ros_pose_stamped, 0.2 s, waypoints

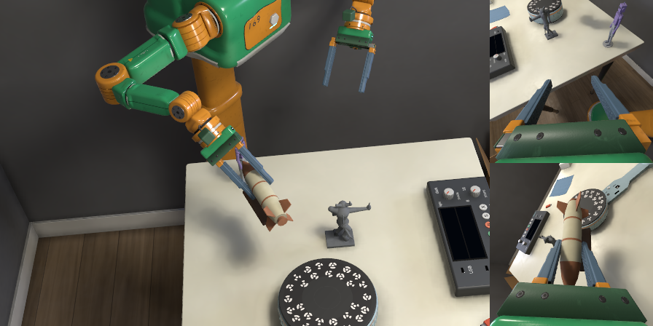R 432 -357 191, 80 6 -60, -33 -78 -52, 37. L 342 44 145, 27 -71 -64, -93 -36 0, 80. Camera 1197 -1054 1353, -52 45 -72, 73 68 -10
right_pose: {position: {x: 0.4322, y: -0.3567, z: 0.1907}, orientation: {x: -0.849, y: 0.279, z: -0.413, w: 0.172}}
right_gripper: {position: 0.0369}
left_pose: {position: {x: 0.3422, y: 0.0443, z: 0.1453}, orientation: {x: 0.747, y: -0.514, z: 0.347, w: 0.239}}
left_gripper: {position: 0.0800}

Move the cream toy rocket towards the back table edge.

right_pose: {position: {x: 0.4082, y: -0.3814, z: 0.1462}, orientation: {x: -0.852, y: 0.276, z: -0.411, w: 0.171}}
right_gripper: {position: 0.0311}
left_pose: {position: {x: 0.3424, y: 0.0446, z: 0.1452}, orientation: {x: 0.747, y: -0.514, z: 0.347, w: 0.239}}
